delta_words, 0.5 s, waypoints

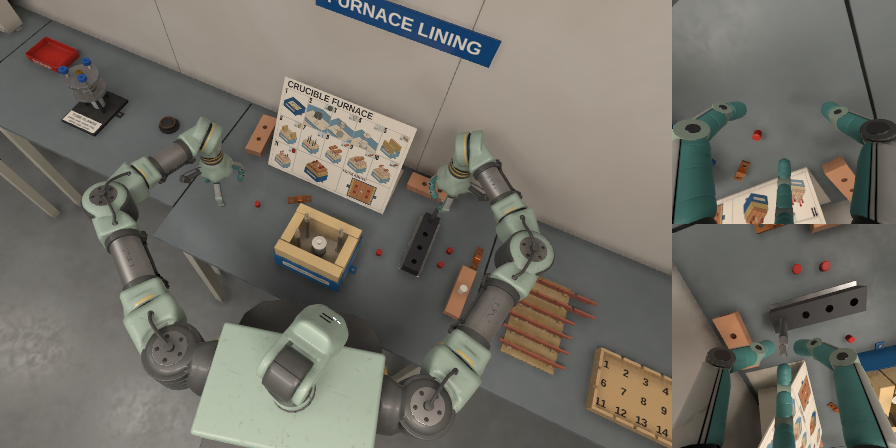R 359 1001 588, 0 100 -1, -94 -1 -33, 26, tips 0 -21 146, 18 11 147, -18 11 147. L -277 1072 655, 0 100 1, -90 0 43, 94, tips 0 55 147, 48 -28 147, -48 -27 147. Base. Camera 1953, 5 89 45, 100 -6 0

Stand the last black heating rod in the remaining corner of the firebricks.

R left 1 down 27 near 1 close 1t500500500i500500500m500499500 L right 0 open 1t500500500i501500500m500500500 B500500500
